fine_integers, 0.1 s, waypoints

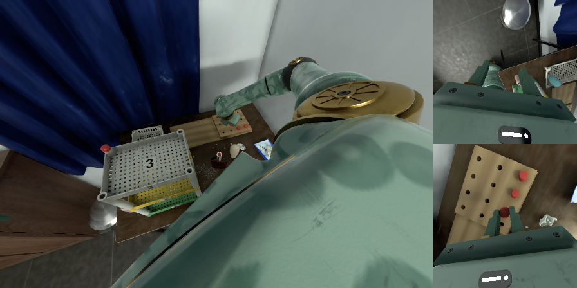R 391 -507 92, 5 -42 -91, -99 -11 0, 21. L 512 328 278, 8 -4 -100, 48 -87 7, 63. Base. Head -47 57. Camera 86 -52 704, 37 -40 -84, -74 -68 0
39147,-50743,9182,20970,-18792,4620,2085,51213,32834,27842,29853,7721,1071,6334,0,0,0,-8278,9905

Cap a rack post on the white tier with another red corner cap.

42032,-49450,20182,25973,-12840,5735,42,51115,32827,27881,29810,7663,1106,6334,-20,-21,-5,-8199,9903
